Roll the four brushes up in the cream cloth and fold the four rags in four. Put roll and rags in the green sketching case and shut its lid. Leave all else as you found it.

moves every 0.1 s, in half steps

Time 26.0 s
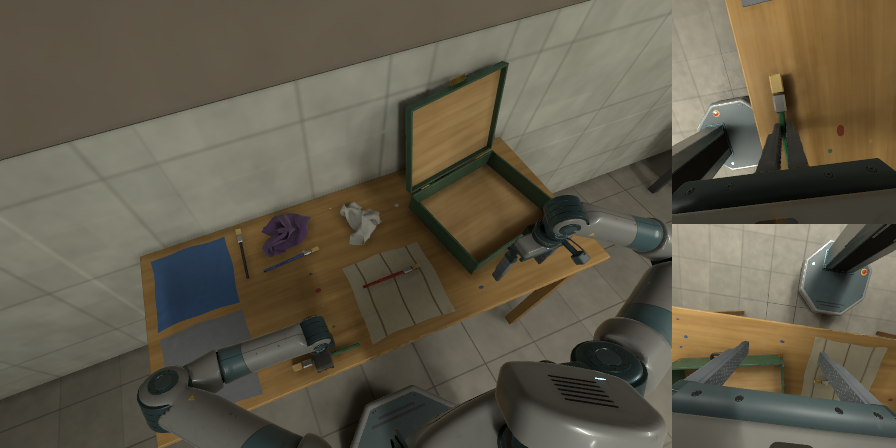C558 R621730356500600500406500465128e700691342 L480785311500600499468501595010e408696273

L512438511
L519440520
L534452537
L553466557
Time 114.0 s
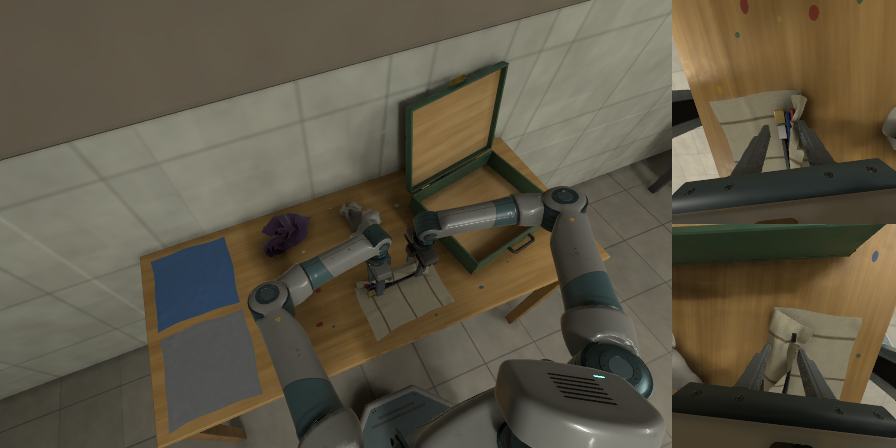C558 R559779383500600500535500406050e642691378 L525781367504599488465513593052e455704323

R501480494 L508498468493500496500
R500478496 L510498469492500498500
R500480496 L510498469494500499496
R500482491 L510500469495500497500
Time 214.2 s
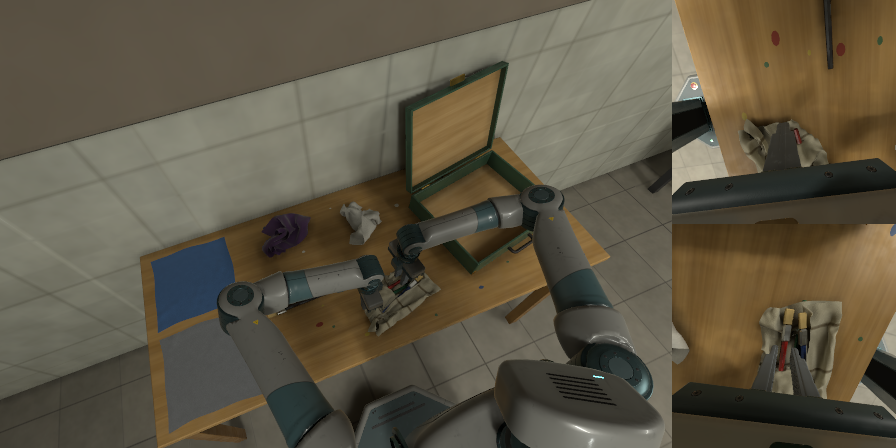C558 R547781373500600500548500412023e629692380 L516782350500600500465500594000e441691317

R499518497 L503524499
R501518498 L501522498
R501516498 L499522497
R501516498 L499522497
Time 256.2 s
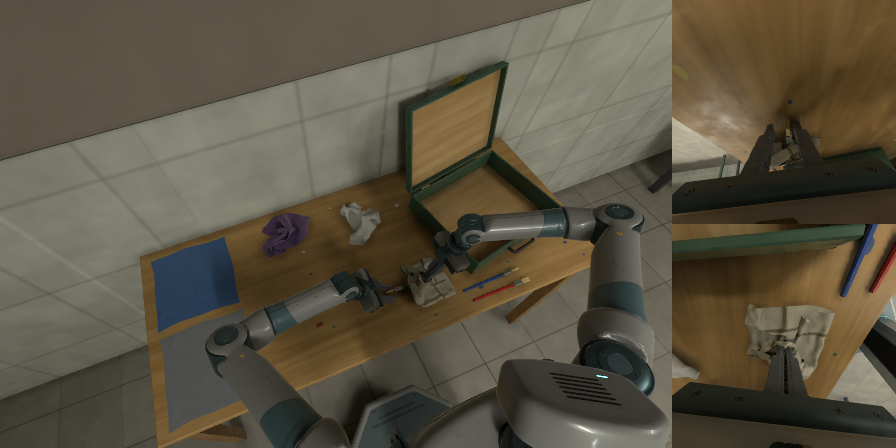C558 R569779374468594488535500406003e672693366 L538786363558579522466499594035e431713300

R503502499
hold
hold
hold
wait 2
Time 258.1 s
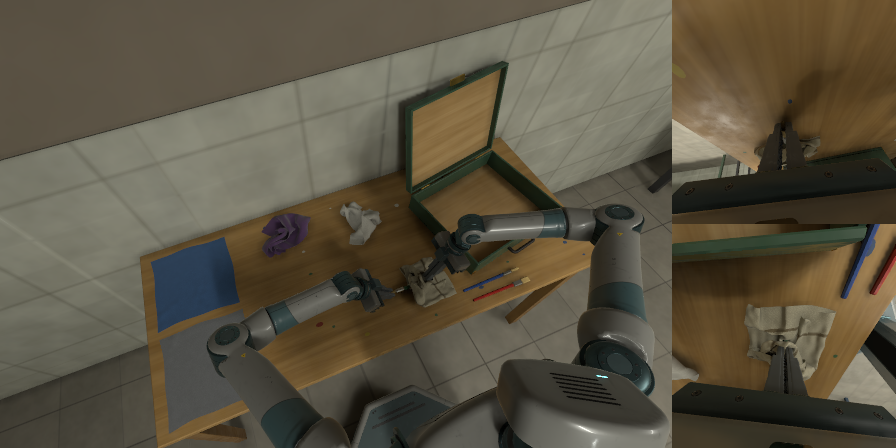C558 R569779374468594488535500406003e672694365 L538786363558579522466499594007e432713300

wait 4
L491496495
L482496490
L473494487
L465494485
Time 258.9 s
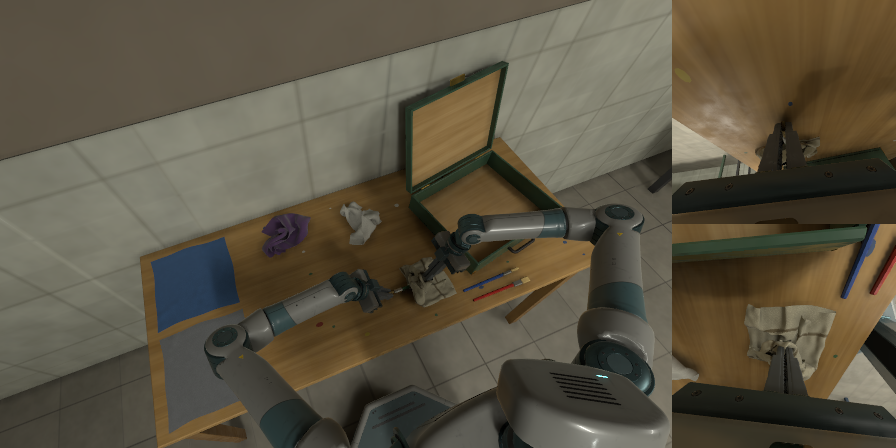C558 R569779374468594488535500406003e672694365 L536786362558579522466499594007e430713299

L457494483e472484476
L453494481e470484472
L449494481e467482468
L447496480e466484466
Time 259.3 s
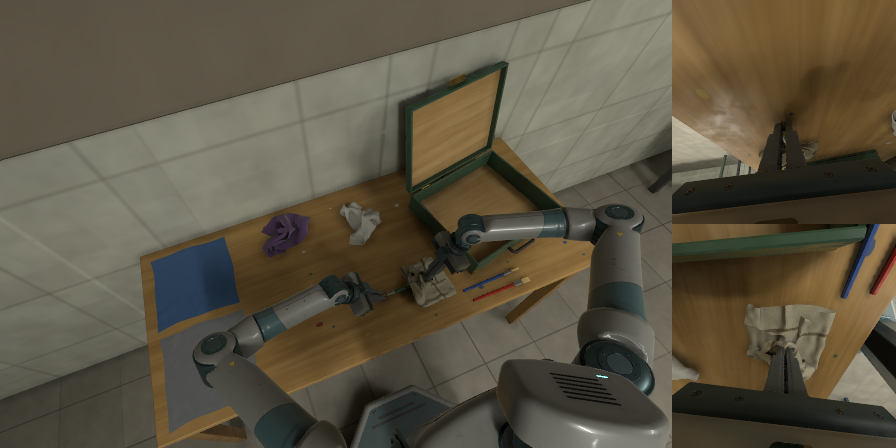C558 R569779374468594488535500406003e672694365 L529785359558579522466499594007e425710294

L445496479
L444496478
L444496478
L445496479
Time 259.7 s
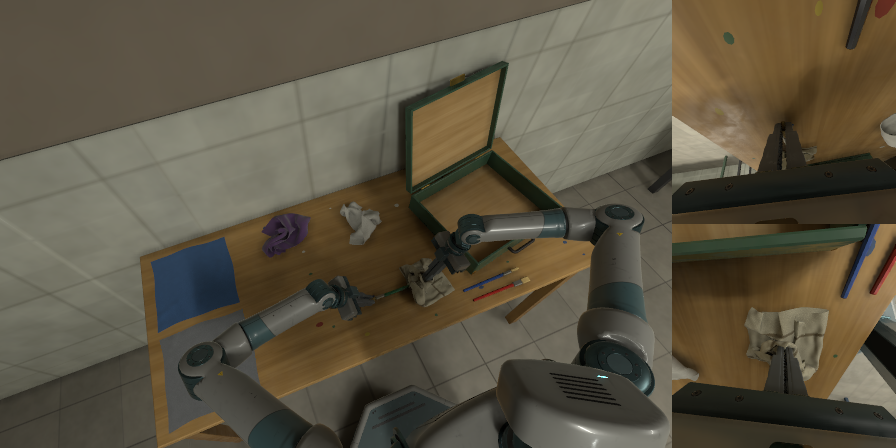C558 R569779374468594488535500406003e672694365 L520785356558579522466499594007e419708287

L452496480
L461496483
L474498488
L488498493
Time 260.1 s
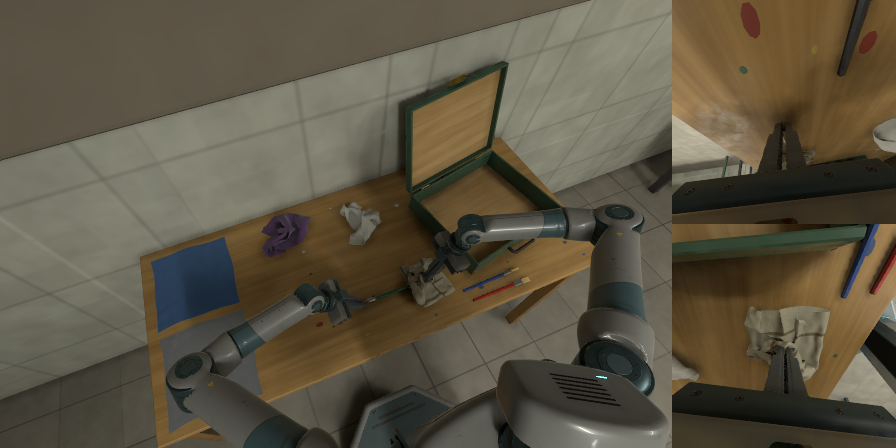C558 R569779374468594488535500406003e672694365 L513784353558579522466499594007e415707282

hold
hold
hold
L488498493
L474498490
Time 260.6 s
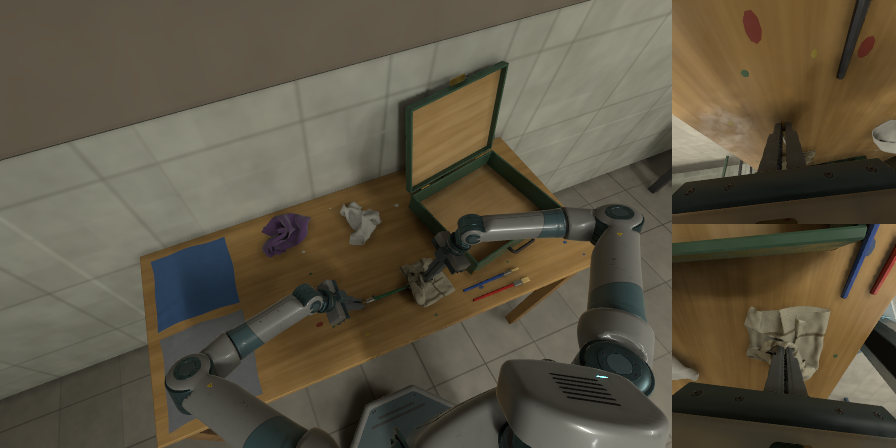C558 R569779374468594488535500406003e672694365 L512784353558579522466499594007e415706281

L457498483
L445496479
L436496476e474484456
R497496496 L431496476e473482453
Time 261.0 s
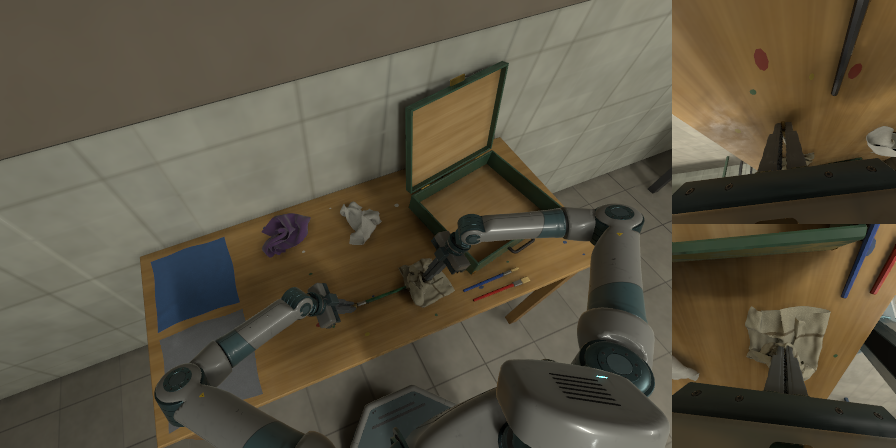C558 R569779374468594488535500406003e672694365 L504784350558578522466499594007e411705275

R489486494501500498500 L420496475e473482446
R476474489502500496500 L411496472e471484436
R461458483502498492500 L396496468e470482429
R450448479503500490500 L385496464e472484426
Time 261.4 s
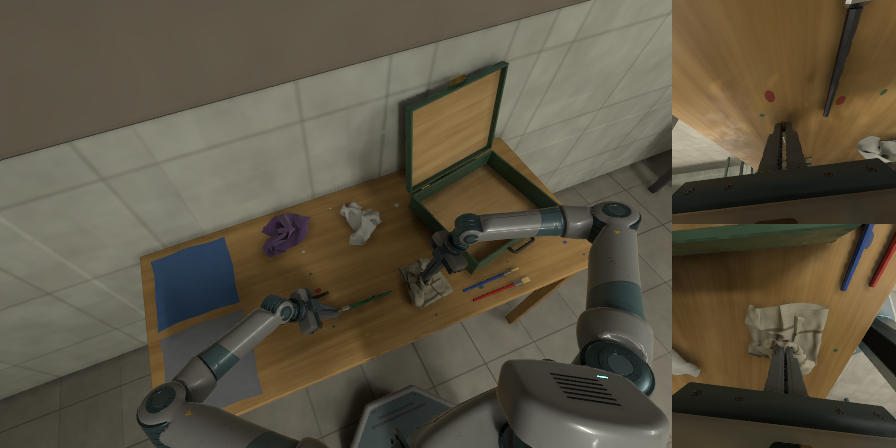C558 R566776373469595489535500406003e669692367 L490784346558579522466499594007e406702264

R442442477503500490500 L380494466e473480424
R438444475503500490500 L379494463
R427462471 L383498463
R413484468e402496537 L389500464
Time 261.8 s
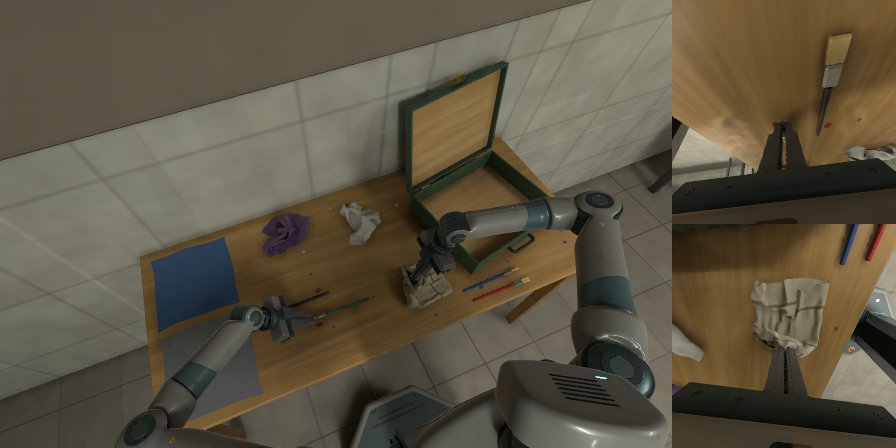C558 R556768369475596490535500406003e657689373 L470783340558578522466499594007e402699251

R398508465501500498500 L395504467
R392522464 L399504468
R391532461 L408506468
R397536464503500499500 L417504473
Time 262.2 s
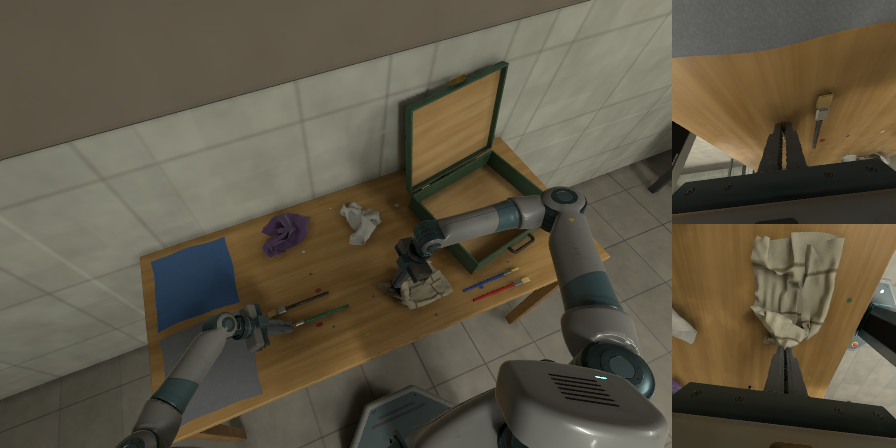C558 R539770363476597490535499406003e638692379 L452784335558578522466499594007e401697243

R411542467502500496500 L439504478
R426548473503500495500 L462504486
R438552480504500493500 L480504491
R443554483505500491500e411526497 L488506493e500498504
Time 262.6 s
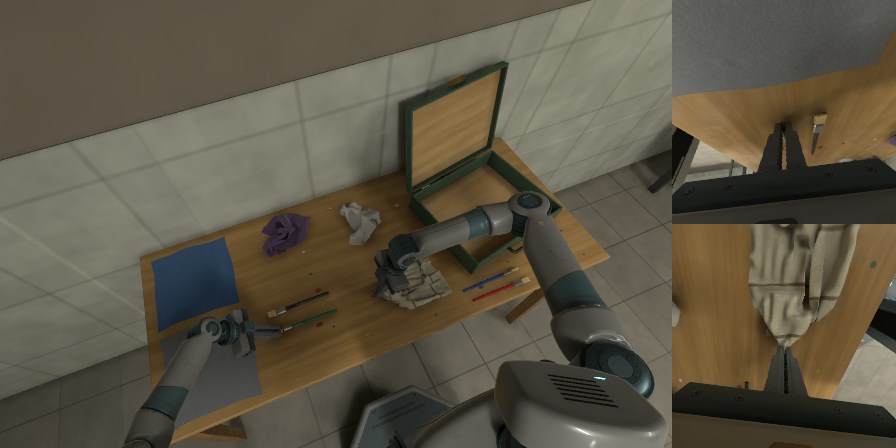C558 R525778358479597492535499406003e621697380 L444785332558578522466499594007e401697240

R452548483505500491500 L491504495
R460538485 L493502496
R478522490
R489510494501500498500
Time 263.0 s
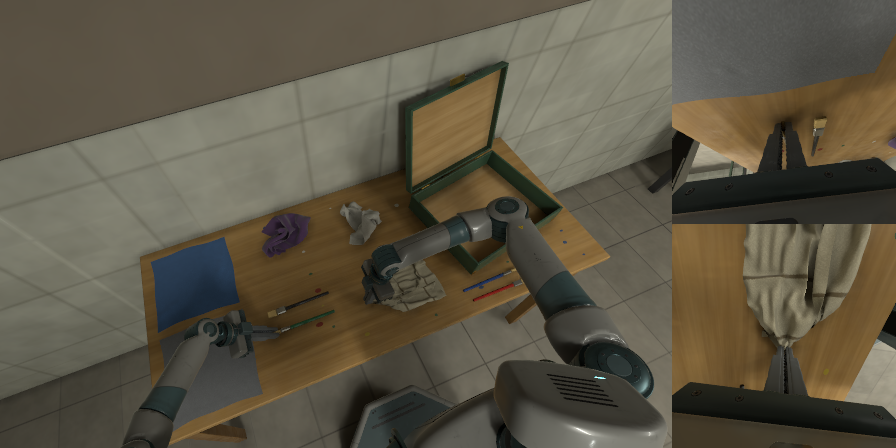C558 R517785356483598494535500406003e610701379 L442786332558578522466499594007e401697240

hold
hold
hold
hold
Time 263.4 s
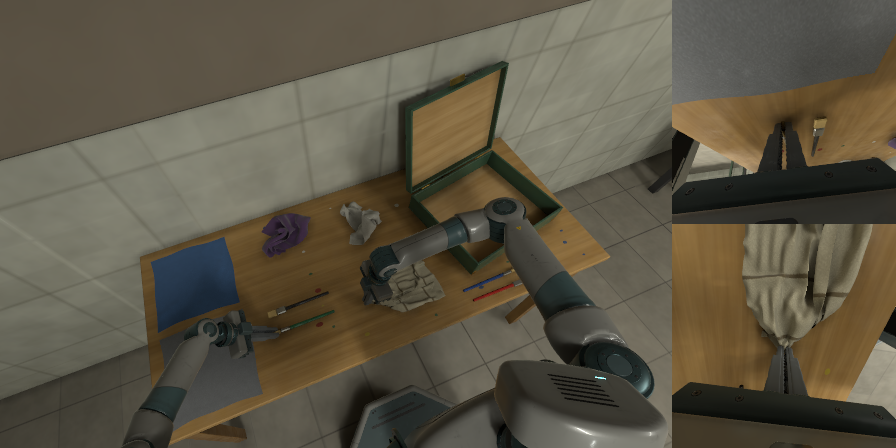C558 R517786356484598494535500406003e609701378 L442786332558578522466499594007e401697239

R503498499
R504498500
R506498501
hold
hold
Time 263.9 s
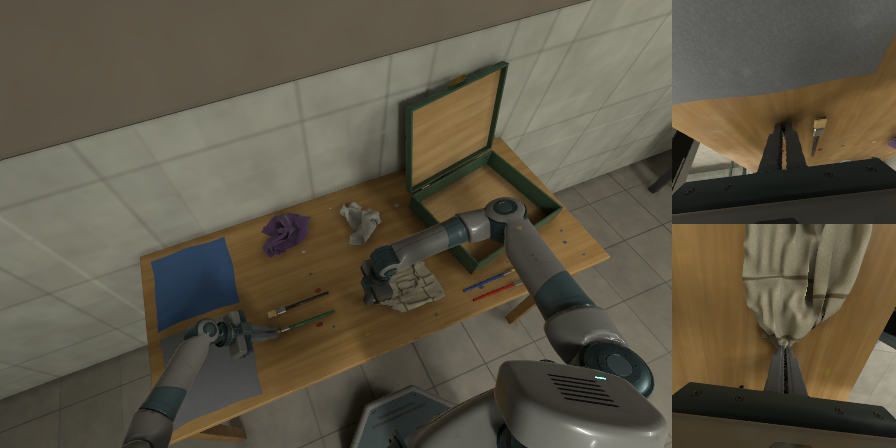C558 R517786356484598494535500406003e610701378 L442786332558578522466499594007e401697239

hold
R503498499500500500533 L501500498500500500523
hold
L503498499
